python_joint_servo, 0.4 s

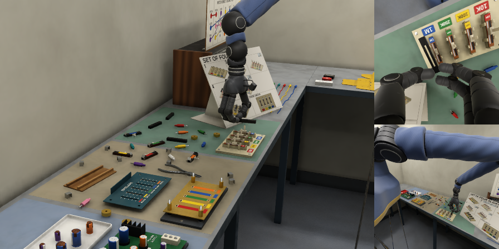R joints 54 90 -91 114 -57 -12 76, 405 -638 912, -3 2 -100, 83 56 -1, 3, tips 0 -15 158, 15 13 160, -15 8 159. Torso joints 925. Base. Camera 902 998 1465, -18 -93 -32, -98 18 2
arm.servo_j([0.951, 1.579, -1.587, 1.997, -1.000, -0.217, 1.320])
arm.gripper.move(0.003)
arm.move_thumb(0.000, -0.015, 0.158)
arm.move_index(0.015, 0.013, 0.160)
arm.move_middle(-0.015, 0.008, 0.159)
torso.move(0.925)
base.move(0.000, 0.000, 0.000)

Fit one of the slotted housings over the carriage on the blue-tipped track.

arm.servo_j([0.925, 1.592, -1.605, 2.002, -0.885, -0.214, 1.325])
arm.gripper.move(0.000)
arm.move_thumb(0.000, -0.012, 0.157)
arm.move_index(0.015, 0.007, 0.157)
arm.move_middle(-0.015, 0.009, 0.159)
